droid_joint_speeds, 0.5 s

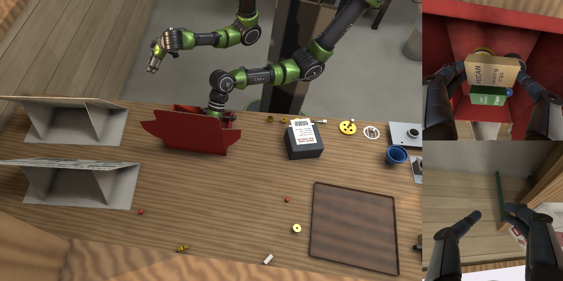R joints 39 -10 120 -48 -91 -66, 328 -565 82, 31 -50 -81, 86 51 1, 39, tips 0 -29 146, 12 28 147, -12 28 146. L joints -46 23 81 -30 -75 -114, 526 -178 54, 6 -20 -98, 96 28 0, 85, tips 0 50 145, 12 -52 147, -12 -52 147. Torso joints 677. Base. Camera 1082 138 1057, -44 -25 -86, -42 91 -4

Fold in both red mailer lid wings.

[0.00, 0.00, 0.00, 0.00, 0.00, 0.00, 0.69, 0.000, 0.000, 0.000, 0.000, 0.000, 0.000, 0.000, 0.000, 0.000, 0.00, -0.01, 0.00, 0.00, 0.00, 0.00, 0.26, 0.000, 0.003, 0.002, 0.000, 0.001, 0.000, 0.000, 0.001, 0.000, 0.000, 0.000, 0.000, 0.000]
